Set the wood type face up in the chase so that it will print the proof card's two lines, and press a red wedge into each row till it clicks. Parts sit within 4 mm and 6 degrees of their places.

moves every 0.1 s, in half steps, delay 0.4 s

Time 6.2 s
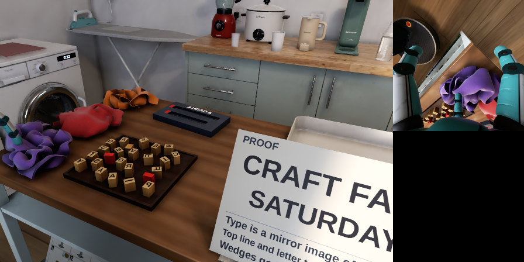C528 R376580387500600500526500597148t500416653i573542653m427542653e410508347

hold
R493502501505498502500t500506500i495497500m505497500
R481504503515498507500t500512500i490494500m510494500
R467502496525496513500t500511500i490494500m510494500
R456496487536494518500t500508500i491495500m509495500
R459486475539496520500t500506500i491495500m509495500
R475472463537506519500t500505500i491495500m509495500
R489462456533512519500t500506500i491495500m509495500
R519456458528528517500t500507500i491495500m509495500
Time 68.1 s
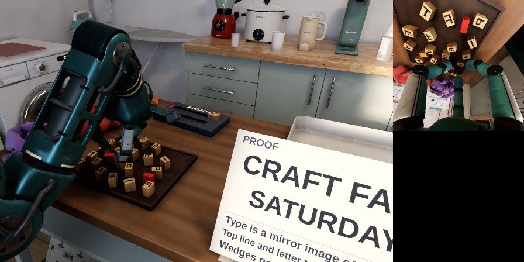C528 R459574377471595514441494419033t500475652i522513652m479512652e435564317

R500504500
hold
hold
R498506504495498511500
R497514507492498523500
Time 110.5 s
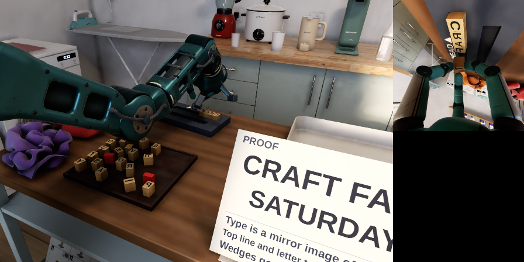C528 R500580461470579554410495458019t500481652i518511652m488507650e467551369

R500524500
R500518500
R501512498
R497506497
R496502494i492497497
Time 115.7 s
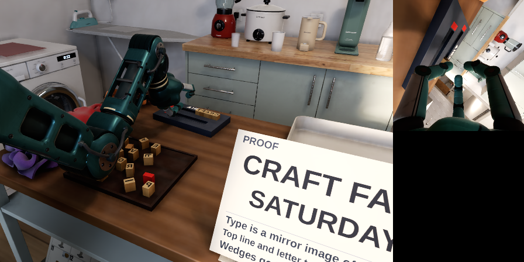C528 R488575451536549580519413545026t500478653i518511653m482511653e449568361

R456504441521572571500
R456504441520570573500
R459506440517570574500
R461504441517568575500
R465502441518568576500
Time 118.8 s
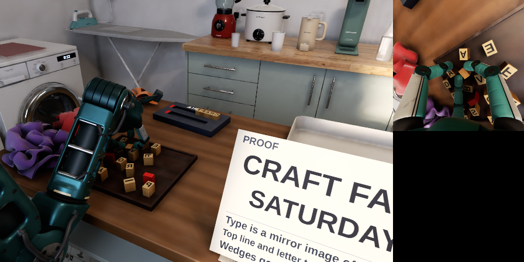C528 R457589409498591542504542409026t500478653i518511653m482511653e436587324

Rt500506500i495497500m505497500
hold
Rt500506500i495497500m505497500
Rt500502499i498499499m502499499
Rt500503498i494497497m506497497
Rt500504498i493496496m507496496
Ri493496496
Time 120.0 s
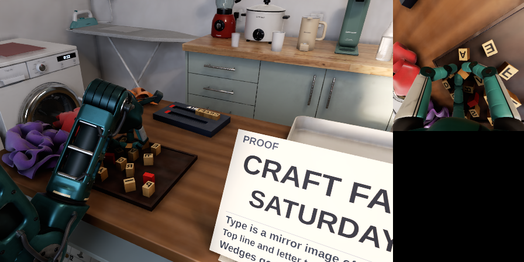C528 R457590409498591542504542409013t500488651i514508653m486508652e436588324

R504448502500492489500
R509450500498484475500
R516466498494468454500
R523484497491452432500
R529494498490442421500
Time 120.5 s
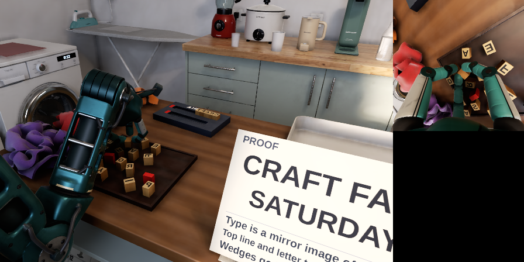C528 R457584409498590543505543410012t500489651i514508652m486508652e438587327

R535496500489440418500
R540496503487440417500
R543498506484442418500
R547496508484442418500
R549496509482442417500
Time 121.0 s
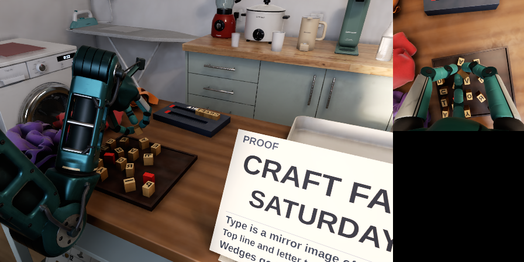C528 R462576409526587542550525417012t500489651i514508652m486508652e440584335

R549496509480442418500
R549498509477442419500
R546500510474442421500
R541498507472444422500
R538498504466444424500
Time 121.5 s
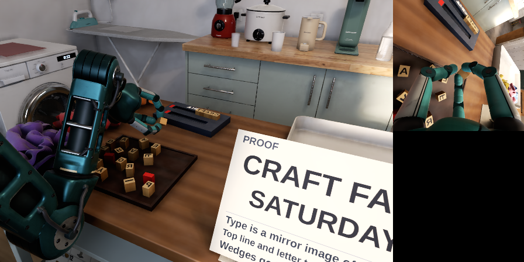C528 R475574410558560555582462456012t500489651i514508652m486508652e440585334

R536500503463444426500
R535500500459442429500
R531500499456442432500
R529500493453442435500
R528502491449444438500
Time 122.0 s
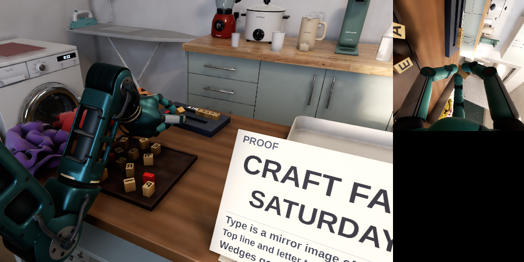C528 R487573413557534575543410509012t500489651i514508652m486508652e440585331

R528502486446442439500
R529502484442442439500
R531502481438440442500
R529504480438440444500
R529506480439440446500
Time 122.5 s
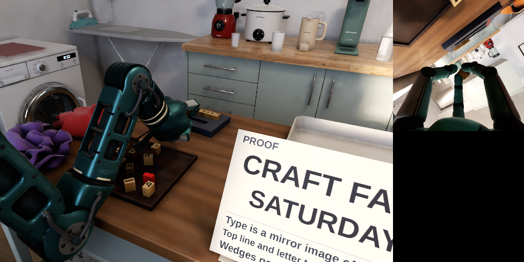C528 R495573412534539585471418549012t500489651i514508652m486508652e445584333

R528506482436440447500
R529504484436440447500
R528504491436440447500
R530504496435440449500
R529506498435442449500
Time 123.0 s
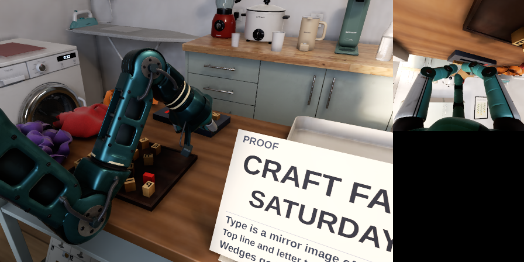C528 R502575407519566572417471548012t500489651i514508652m486508652e451580339

R526514501441448456500
R520522500452458465500
R513538501472476479500
R503554499
R499558497500498500500
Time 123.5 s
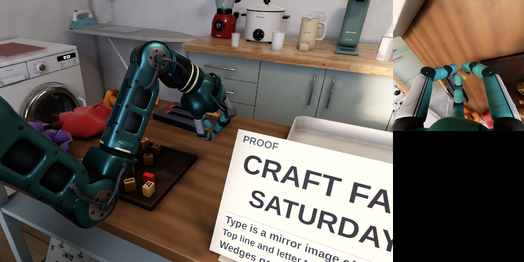C528 R511576403528590533407534488012t500489651i514508652m486508652e452578344

R498548499
R500528500
R500512500
hold
hold
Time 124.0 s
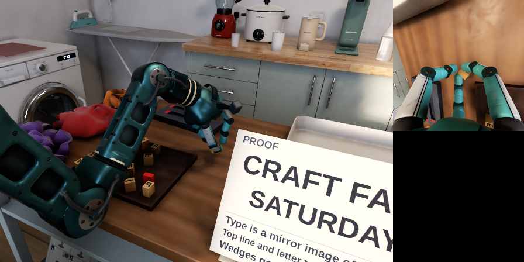C528 R514587403538591518418542461012t500489651i514508652m486508652e448581340

hold
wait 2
R500504500
R500506500
R500506500
hold
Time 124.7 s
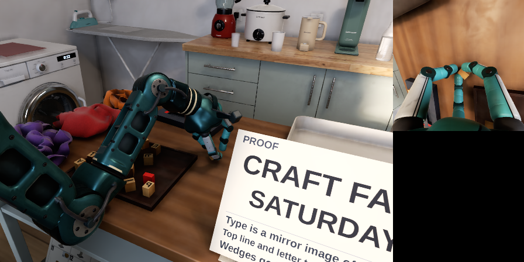C528 R514591403538591519418542462012t500489651i514508652m486508652e447582339

hold
R500502500
hold
hold
hold
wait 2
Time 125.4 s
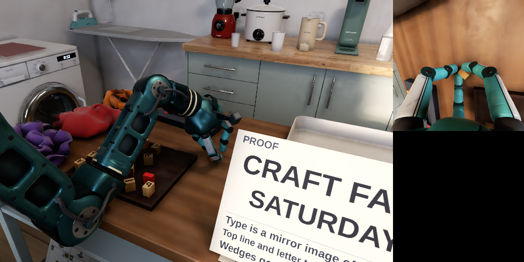C528 R514592403538591519418542462012t500489651i514508652m486508652e447582338

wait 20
Rt500499500
Rt500496500i498499498m503499498
R502498501t500490501i504502499m497502499
Rt500488502i507504500m494504500
Ri507504501m493504501
R500498500m495503501
R500492500i502501500m498501500
R500484500
R502466501
R501450503501504503500
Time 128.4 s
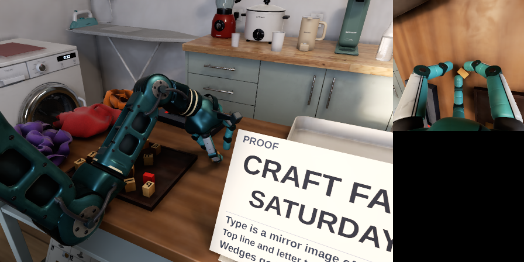C528 R514591403538591519418542462029t500477652i520511652m480511652e447582338

R497452501505520524500
R496462498510538546500
R499476497522554563500
R499488493533562568500
R498496490540560562500
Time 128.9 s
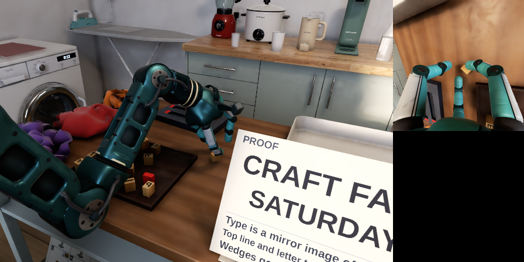C528 R514586403538591519418542462033t500476653i522512652m479512652e450580342

R495500487542554552500
R494506489536540536500
R497512492525528522500
R499512497513514510500
R500510500
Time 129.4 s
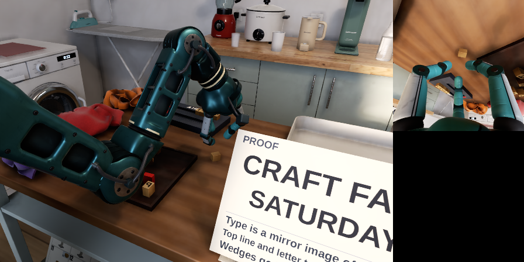C528 R512579403499594533401496510033t500476653i522512652m479512652e464570350

hold
R500504500500500500500
R500502500
hold
hold
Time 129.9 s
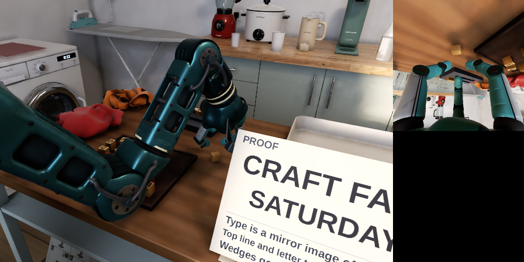C528 R511581401492585552408474529033t500476653i522512652m479512652e465573343

R503516508500506500500
R505530513500510500500
R503534512500510500500
R504530506
R501526503
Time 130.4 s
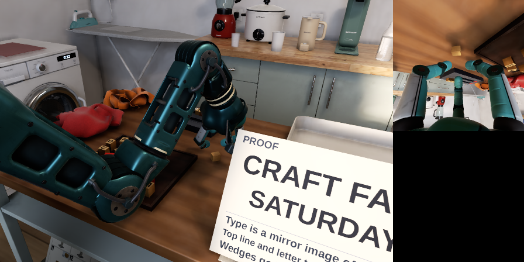C528 R511582402492585552408474529033t500476653i522512652m479512652e465573343

R500522500
R500516500
R500512500
hold
hold
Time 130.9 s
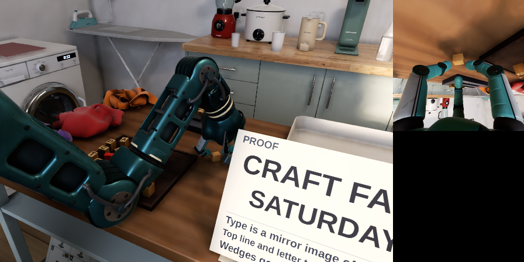C528 R512589404495585553410473534033t500476653i522512652m479512652e462575342

hold
Rt500505500i497498500m504498500
hold
Rt500505500i496498500m504498500
Rt500501500i499499500m504498500
Rt500503498i496498498m503498498
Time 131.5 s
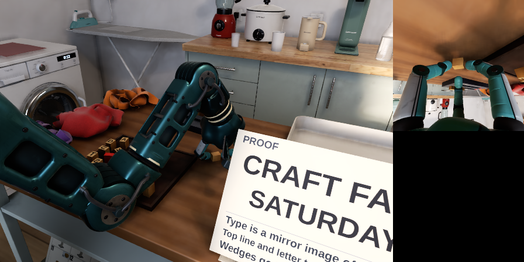C528 R512591404495585553410473534033t500476653i522512652m479512652e461576341

Rt500505497i494497497m505497497
R500498500
R500492500t500505499i494497498
R500478500t500505499
R500464500
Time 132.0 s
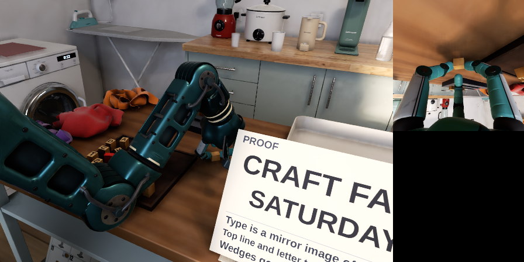C528 R512591404495585553410473534023t500480652i519511652m485509651e461576341

R500450500
R500440500
R495442522501492498500
R485452559500478496500
R476462592501466492500
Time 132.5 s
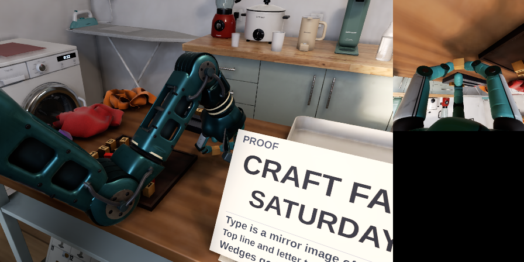C528 R512586404495585553410474534020t500481652i519511652m488507650e462575343

R472466612504458491500
R471466618504456491500
R471466618507456490500
R471468618509456491500
R472470617509456491500
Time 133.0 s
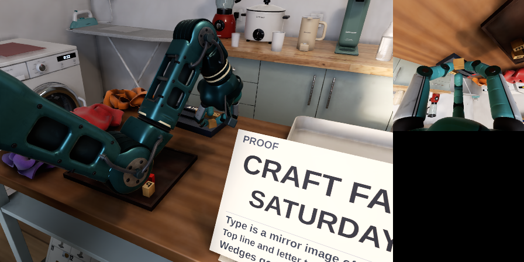C528 R509573417489585552404477517020t500481652i519511652m488507650e467567352

R473474609510460493500
R475480594510466493500
R482486575509472495500
R489490554506480496500
R494496532505488498500
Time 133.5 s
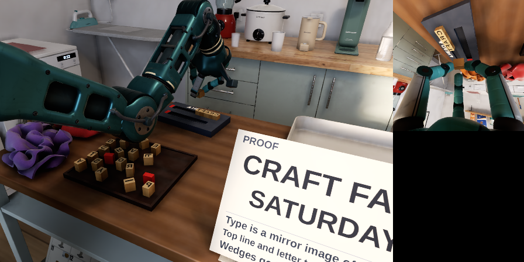C528 R501564448475584549404485477020t500481652i519511652m488507650e468551368

R498500514
hold
hold
hold
R500506500
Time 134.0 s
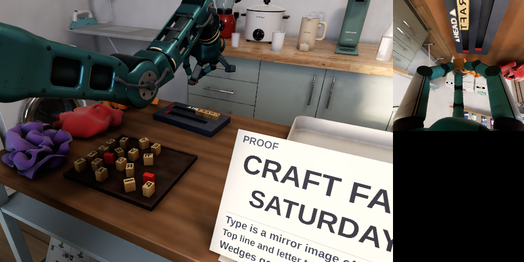C528 R497561463468582547410489457020t500481652i519511652m488507650e468538376

R500518500e500516500
R500534500i493497497e500532500
R500548500e500544500
R500550500e498546499
R500546500e500544500
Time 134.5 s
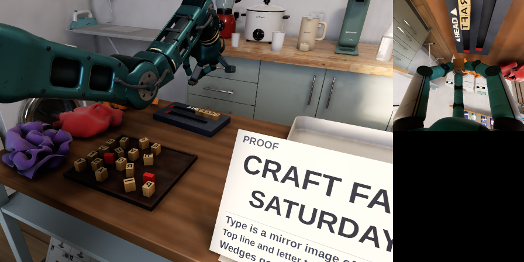C528 R497562463468582548410490458020t500481652i519511652m488507650e468538376

R500542500e500542500
R500540500e500540500
R500538500i493498497e500538500
R500530500i493498497e501534503
R500516500i493498497e501522503
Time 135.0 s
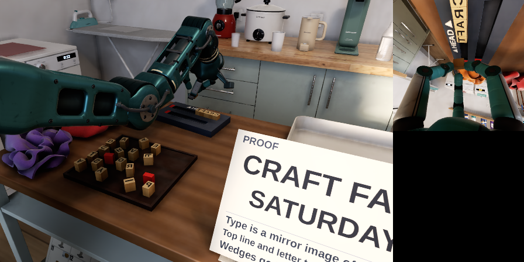C528 R497573463468582548410490458019t500481652i519511652m488507650e468549376

Ri493498498
Ri493498498
Ri493498498
Ri493498497
Ri493498497
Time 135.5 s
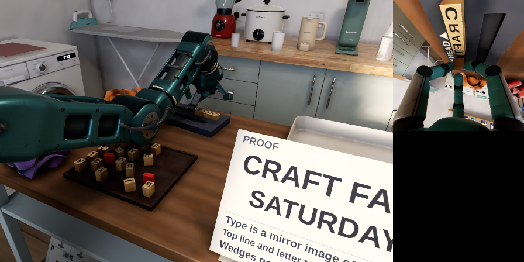C528 R497581464468582548410490458019t500481652i518511652m488507650e468558376

R500508500500502500500i493498497
R500514500498506499500i493498497
R499520502i493498497
R499524502i493498497
R500522500i493498497
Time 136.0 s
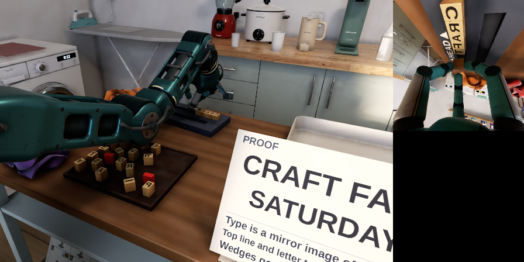C528 R497581463468582548410490458019t500481653i518511652m488507650e468558376

R501512498i493498497
R500504496i493498498
R498502495i493498498
R498504499491500505500i493498497
R502506505482500512500i493498497
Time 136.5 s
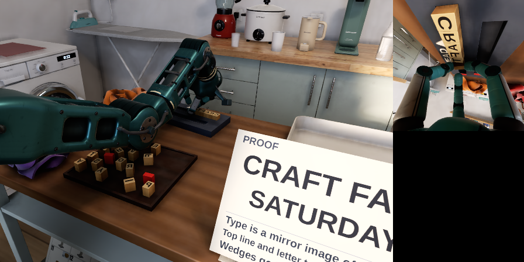C528 R497586464470582548409489460019t500481653i518511652m488507650e467560376

R506506507478500514500i494498497
R507506503482500512500i494498498
R507504499488500508500i494498498
R505502498494500504500i494498498
Ri493498497
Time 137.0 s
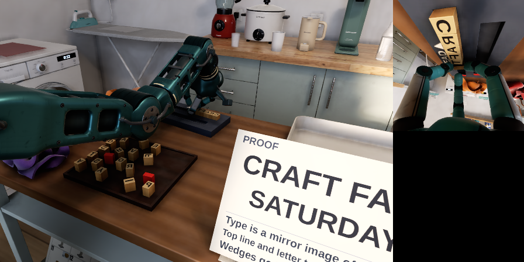C528 R497587464465584541410482461019t500481653i518510652m488507650e468555377

Ri493498497
Ri493498497
Ri493498497
Rt500503498i495498498
Rt500501499i498499499
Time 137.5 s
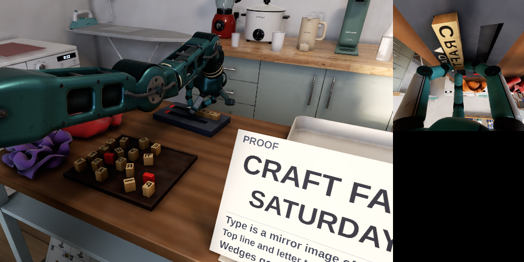C528 R498588464461585535411474463019t500481652i518511652m488507650e471542381

Rt500499500i501500500
R500500500i501501500m499501500
Rt500498500i502501500m498501500
R499500502t500497500i502501500m497502500
R499498502t500496500i503502500m497502500
R499492502i503502500
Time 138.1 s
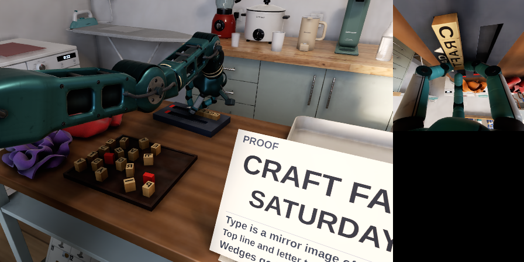C528 R498588464461585535411475463020t500481652i519511652m488507650e471542381

R500488500i501501500
R500488500t500498500i499500500m497502501
Rt500499500m496502502
Rm496502502
Rm497502502
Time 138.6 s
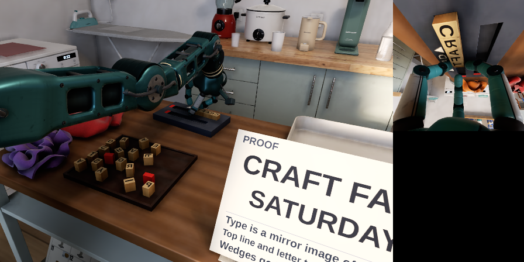C528 R498587464461585535411474463028t500477652i522513652m484509649e471541381

hold
R500496500
R498484499e500488500
R500470500e500472500
R500460500e500462500
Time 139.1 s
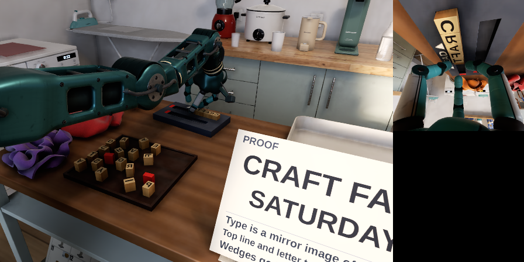C528 R498586464461585535411474463032t500475652i521512652m480512652e471541381

R500452500e500458500
R500454500e500460500
R500462500e500462500
R498468499e500464500
R500460500e500460500
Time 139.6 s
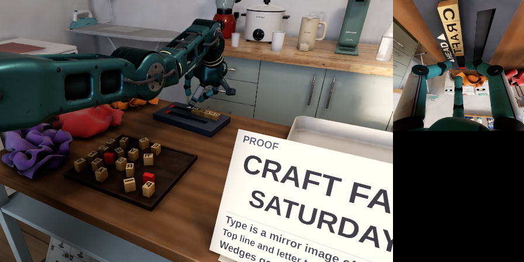C528 R498579464461585535411475463032t500475652i521512652m479512652e471536381

R500462500e500462500
R500464500e500464500
R500466500e500464500
R500464500e500464500
R500464500e500464500
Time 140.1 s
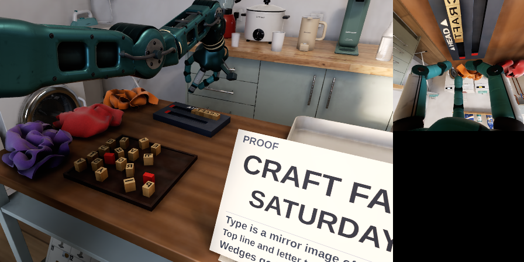C528 R498568464461585535411475463032t500475652i521512652m479512652e471525381

R500468500e500466500
R500468500e500468500
R500470500e498468499
R500466500e500464500
R500464500e499462497
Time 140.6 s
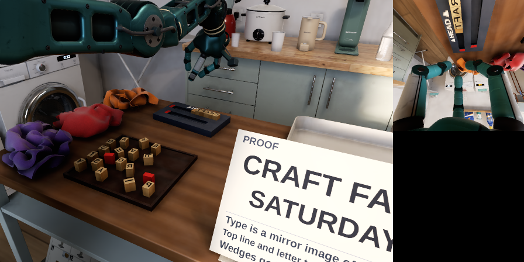C528 R498558464461585535411475463032t500475652i521512652m479512652e471516381

R500460500e499460497
R500458500e499458497
R500464500e500460500
R500474500e498468499
R500486500e498480499
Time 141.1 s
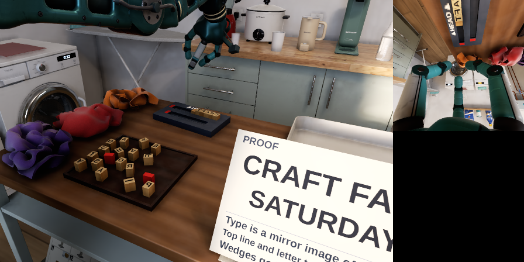C528 R498549464461585535411475463032t500475652i521512652m479512652e471507381

Re496492498
R500500500
hold
hold
R496502489500498500500t500501500
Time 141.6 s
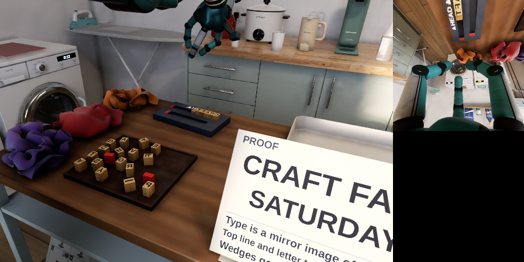C528 R498542464461585535411475463032t500475652i521512652m479512652e471498381

R491506476498494499500t500506498i493496497m508495497
R482520452498488499500t500502500i499500500m501499500
R474528431499482497500t500503499i496498499m505497498
R467544408497478497500t500511496i486492494m514492493
R463548396497474497500t500499500i501500500m500500501
R460554388495472498500t500505498i494496497m506496497
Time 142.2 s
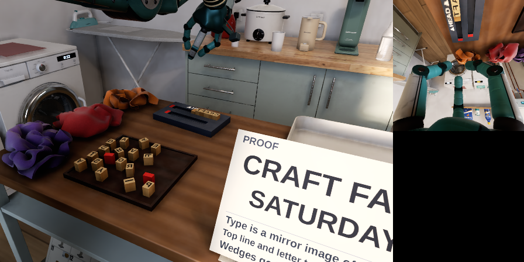C528 R497543462461586534411475461029t500477652i520511651m481511652e471502380

R459556387495472498500t500494503i508504504m491505504
R460558388496472498500m493504503
R460558388497470497500
R460558390497470497500
R461558392497472497500
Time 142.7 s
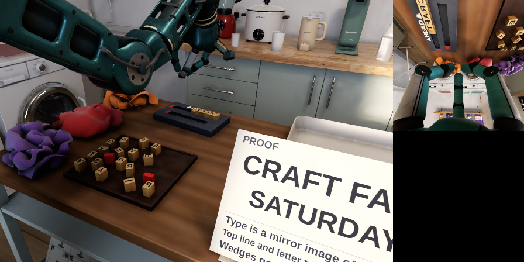C528 R488553438459588524419477445014t500482650i513508649m488507649e466531366

R465554403496476498500
R470548416496478498500
R477538435496484498500
R485530456498488499500
R493520477
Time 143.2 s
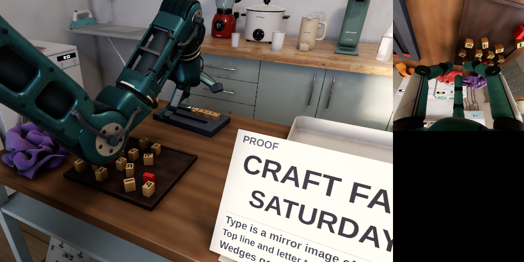C528 R478568409458590512434479427026t500479652i518511652m482511652e458551346

R499512493
R500506500
R499504502
hold
hold
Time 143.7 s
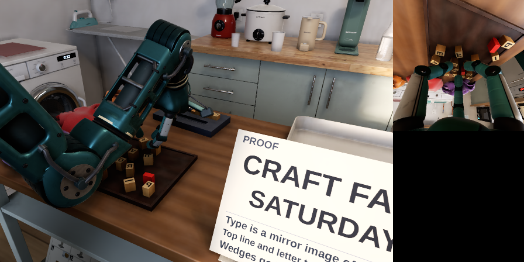C528 R472577394458591506444479420026t500479652i518511652m482511652e451558335

hold
R491516500
R482532501
R484538502
R490534502
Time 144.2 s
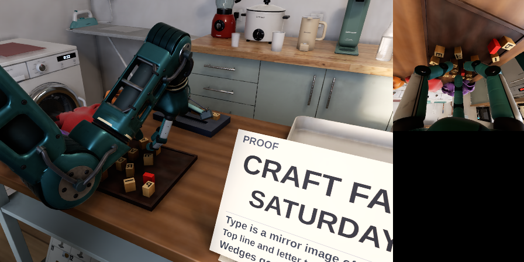C528 R472578394458591505444479420026t500479652i518511652m482511652e451558334

R497528501501498498500
R500522500
R500516500500500500500
R500510500
R500506500
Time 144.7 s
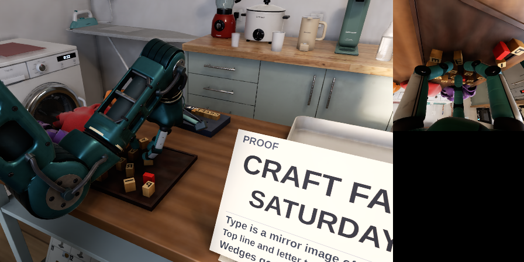C528 R469586394458591505444479420026t500479652i518511652m482511652e447560332

hold
hold
hold
Rt500505500i496498500m504498500
hold
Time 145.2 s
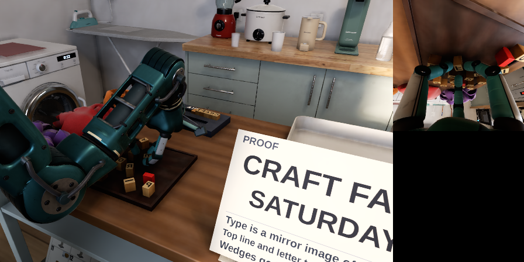C528 R469589394458591505445479420026t500479652i518511652m482511652e446561330

Rt500505500m504498500
Rt500501500m501499500
Rt500503498i496498498m504498498
Rt500504498i494496497m505497497
R500496500t500505498i493496497m505497497
R500492500
R500478500i495497498
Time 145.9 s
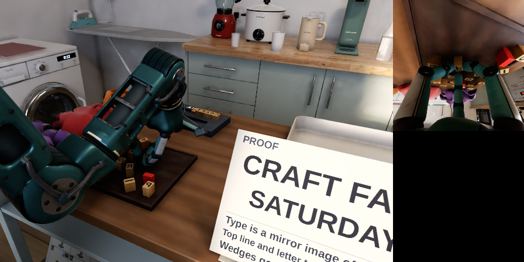C528 R469589394458591505444479420018t500483653i516509653m485508652e446561330

R500460500
R505448502500510500500
R514444504500528500500
R526452510500556500500
R539470515499584502500
